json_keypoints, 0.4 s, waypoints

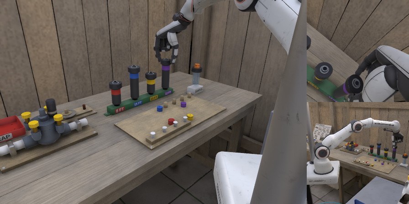R 802 362 968, 1 0 -100, 57 82 1, 36, tips 18 26 177, 24 103 178, 9 63 99, -14 59 88, -30 57 79. Base. Camera -270 280 1218, 90 12 -41, 13 -99 1
{"arm": {"points": [801.0, 361.6, 1087.9, 786.2, 339.3, 967.7, 818.0, 385.0, 968.2], "thumb": [17.9, 26.0, 176.8], "index": [24.1, 102.5, 178.3], "middle": [9.1, 63.4, 98.8], "ring": [-13.9, 59.4, 88.2], "little": [-30.4, 57.0, 79.4]}, "base": [0.0, 0.0, 0.000]}

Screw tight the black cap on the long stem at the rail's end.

{"arm": {"points": [801.1, 361.6, 1087.2, 792.1, 347.7, 967.1, 812.1, 376.4, 967.3], "thumb": [-4.4, 41.1, 176.1], "index": [45.4, 87.9, 177.0], "middle": [9.1, 63.4, 98.5], "ring": [-14.0, 59.3, 88.4], "little": [-30.6, 57.0, 78.6]}, "base": [0.1, 0.0, 0.000]}
